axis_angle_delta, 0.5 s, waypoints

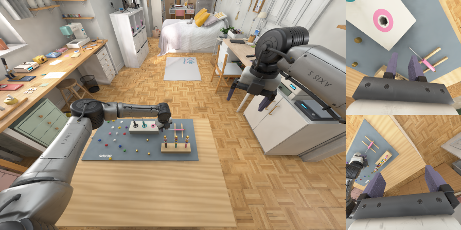R 624 -13 431, 0 0 -100, 0 -100 0, 94. L 568 323 77, 4 9 -100, 90 -43 0, 28. Base. Camera 226 41 701, 56 35 -75, 53 -85 0

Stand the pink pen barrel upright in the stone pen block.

right position: 0.0 0.0 0.0
left position: 3.6 -3.4 -0.9; rotation: -0.26 0.04 0.97 34.6
base: 0.0 0.0 0.0
